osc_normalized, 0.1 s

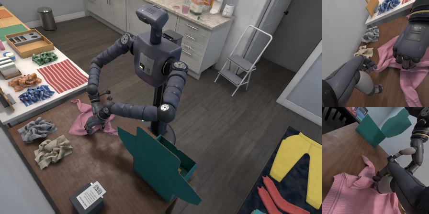R 476 -27 31, 21 25 -94, 20 93 29, 0, tips 15 39 125, 22 52 126, 8 53 126, -13 47 122, -28 49 109. L 556 53 103, -3 5 -100, -72 69 6, 53, tips 15 -13 124, 21 -82 125, 4 -81 125, -12 -80 122, -28 -83 109. Base. Camera 877 757 1057, -56 -43 -71, -69 72 11

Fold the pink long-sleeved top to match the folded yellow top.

[0.002, 0.003, -0.003, -0.046, 0.011, 0.001, 0.99, 0.000, 0.000, 0.000, 0.000, 0.000, 0.000, 0.000, 0.000, 0.000, 0.000, 0.000, 0.000, 0.000, 0.000, 0.000, -0.091, 0.075, 0.028, -0.028, -0.001, -0.023, -0.07, 0.000, 0.000, 0.000, 0.000, 0.000, 0.000, 0.000, 0.000, 0.000, 0.000, 0.000, 0.000, 0.000, 0.000, 0.000, 0.000, 0.000, 0.000]
